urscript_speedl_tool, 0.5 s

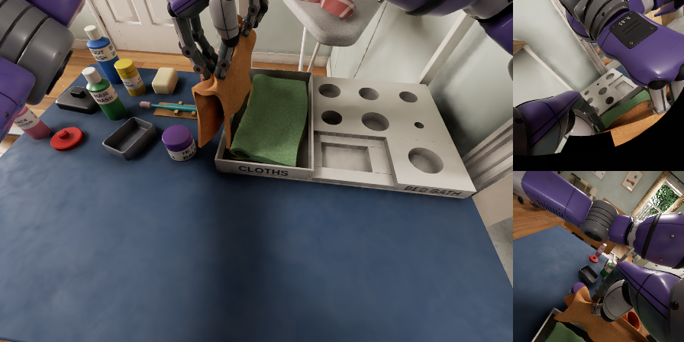R -61 184 298, 0 100 0, -98 0 18, 1, tips 15 39 124, 21 56 126, 4 54 125, -12 49 122. L -28 183 426, 1 100 -1, -98 1 19, 3, tips 16 -38 123, 21 -57 125, 4 -56 125, -13 -51 122. Base. Head 8 56. Camera 356, 0 83 56, 100 0 0

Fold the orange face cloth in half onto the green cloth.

speedl(in_tool([-0.022, 0.009, 0.024, 0.00, -0.01, 0.02]), a=5) # right
rq_move(255) # right
set_thumb([0.000, 0.000, 0.000]) # right
set_index([0.000, 0.000, 0.000]) # right
set_middle([0.000, 0.000, 0.000]) # right
set_ring([0.000, 0.000, 0.000]) # right
speedl(in_tool([-0.022, 0.003, 0.025, 0.00, -0.01, 0.02]), a=5) # left
rq_move(255) # left
set_thumb([0.000, 0.000, 0.000]) # left
set_index([0.000, 0.000, 0.000]) # left
set_middle([0.000, 0.000, 0.000]) # left
set_ring([0.000, 0.000, 0.000]) # left
set_base([0.000, 0.000, 0.000])
set_head([0.00, 0.00])
